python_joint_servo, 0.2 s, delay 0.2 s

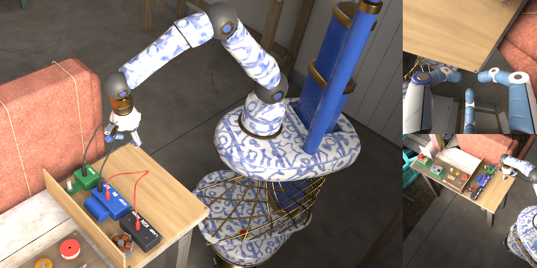R joints 0 34 6 91 -13 65 83, 526 4 807, -15 -15 -98, 34 -94 10, 33, tips 0 -24 133, 21 12 133, -21 13 133. Torso joints 390. Camera 704 959 1787, -29 -66 -70, -95 30 11
arm.servo_j([-0.006, 0.598, 0.109, 1.586, -0.219, 1.137, 1.446])
arm.gripper.move(0.033)
arm.move_thumb(0.000, -0.024, 0.133)
arm.move_index(0.021, 0.012, 0.133)
arm.move_middle(-0.021, 0.013, 0.133)
torso.move(0.390)

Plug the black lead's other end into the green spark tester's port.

arm.servo_j([-0.077, 0.705, 0.088, 1.462, -0.326, 1.409, 1.511])
arm.move_index(0.021, 0.013, 0.133)
arm.move_middle(-0.021, 0.012, 0.133)
